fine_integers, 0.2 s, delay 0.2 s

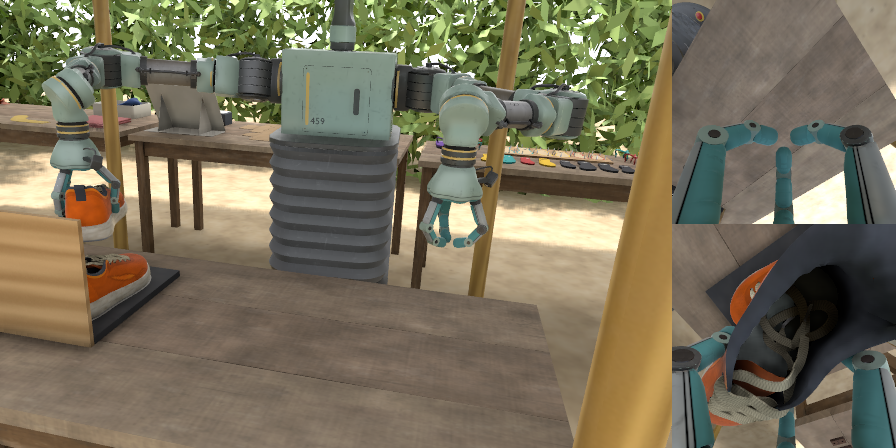R 434 -482 178, 0 1 -100, 43 -90 -1, 90, tips 0 -63 146, 35 27 146, -42 30 147. L 502 266 193, 0 0 -100, 35 94 0, 17, tips 0 16 132, 14 -8 132, -14 -8 132. Base. Camera 1448 172 535, -94 -11 -32, -13 99 5
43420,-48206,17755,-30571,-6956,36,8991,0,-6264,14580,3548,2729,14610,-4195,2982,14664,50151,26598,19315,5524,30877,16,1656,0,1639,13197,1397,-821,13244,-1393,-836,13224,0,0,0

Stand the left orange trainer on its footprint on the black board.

45252,-56371,14074,-31446,-969,75,7520,0,-4270,14666,1958,1118,14121,-2713,1567,14396,50134,26601,19323,5523,30875,10,1654,0,1591,13209,1370,-793,13266,-1374,-809,13232,-3,-1,-2
